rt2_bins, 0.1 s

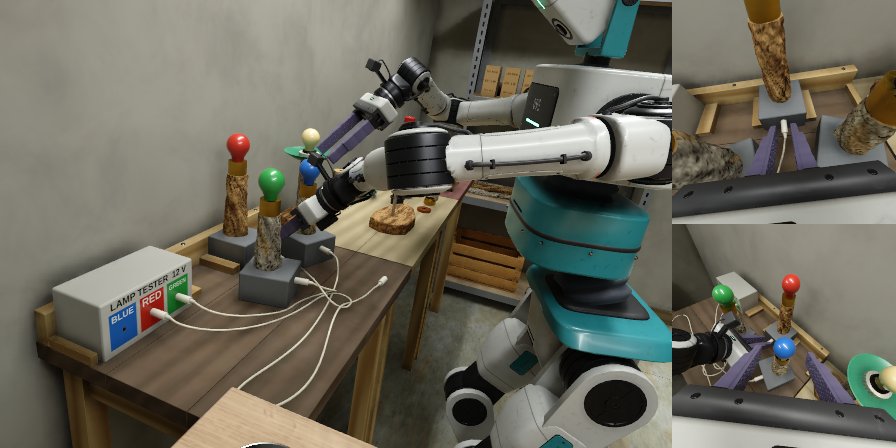R 542 -121 1019, 63 31 -71, 44 -90 0, 82. L 625 -5 830, 69 -17 -71, -23 -97 0, 25. Base. Camera 368 910 1239, 12 -93 -35, -98 -17 10

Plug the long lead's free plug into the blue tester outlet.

0 128 128 128 128 128 128 93 115 136 137 127 128 115 206 128 128 128
